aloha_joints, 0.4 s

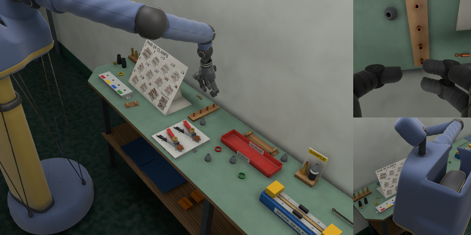R joints 21 89 -46 91 -55 -7 31, 558 -856 157, 17 -10 -98, 52 86 1, 27, tips 0 -25 158, 15 24 160, -15 24 160. Torso joints 912. Base. Camera -802 -1469 1163, 67 40 -63, 53 -85 2
[0.374, 1.557, -0.808, 1.581, -0.959, -0.125, 0.544, 0.17, 0.000, -0.025, 0.158, 0.015, 0.024, 0.160, -0.015, 0.024, 0.160, 0.912, 0.000, 0.000, 0.000]

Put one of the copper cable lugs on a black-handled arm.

[0.692, 1.521, -1.113, 1.564, -0.973, -0.132, 0.512, 0.17, 0.000, -0.025, 0.159, 0.015, 0.024, 0.161, -0.015, 0.024, 0.160, 0.912, 0.000, 0.000, 0.000]
